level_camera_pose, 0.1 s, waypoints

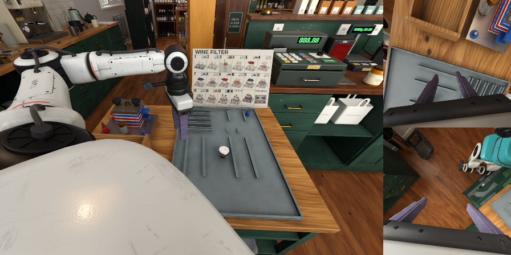R 482 86 -254, 0 100 0, -59 0 81, 128. L -42 400 435, 0 100 0, -39 0 92, 56. Base. Head 54 41. Camera 505, 0 66 75, 100 0 0
R621522186500600500441500581128 L489600359500600500461500592056 B500500500 E500500

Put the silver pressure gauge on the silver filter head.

R620522187500600500441500581128 L517605353500600500419500559056 E496500
